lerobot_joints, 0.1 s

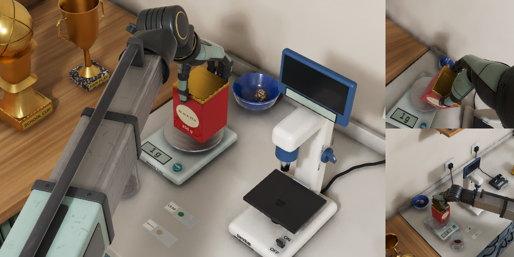R joints 17 94 121 122 -18 -61 30, 756 -252 176, 0 -1 -100, 74 -68 0, 76, tips 15 2 124, 21 92 126, 4 92 125, -13 93 122. Torso joints 608. Camera -237 -211 996, 73 -2 -69, -3 -100 0
{"j1.pos": 16.9, "j2.pos": 93.7, "j3.pos": 121.4, "j4.pos": 122.0, "j5.pos": -17.9, "j6.pos": -60.5, "j7.pos": 29.7, "grip.pos": 79, "thumb_x.pos": 15.2, "thumb_y.pos": 1.6, "thumb_z.pos": 124.5, "index_x.pos": 21.4, "index_y.pos": 92.5, "index_z.pos": 125.9, "middle_x.pos": 3.9, "middle_y.pos": 92.3, "middle_z.pos": 125.4, "ring_x.pos": -12.7, "ring_y.pos": 92.8, "ring_z.pos": 121.9, "t1.pos": 608.0}

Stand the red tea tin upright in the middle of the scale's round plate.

{"j1.pos": 15.4, "j2.pos": 92.5, "j3.pos": 126.9, "j4.pos": 127.6, "j5.pos": -18.3, "j6.pos": -59.6, "j7.pos": 30.7, "grip.pos": 63, "thumb_x.pos": 14.7, "thumb_y.pos": 16.7, "thumb_z.pos": 124.6, "index_x.pos": 21.2, "index_y.pos": 84.7, "index_z.pos": 126.6, "middle_x.pos": 4.1, "middle_y.pos": 87.8, "middle_z.pos": 125.2, "ring_x.pos": -12.6, "ring_y.pos": 90.0, "ring_z.pos": 122.1, "t1.pos": 608.1}
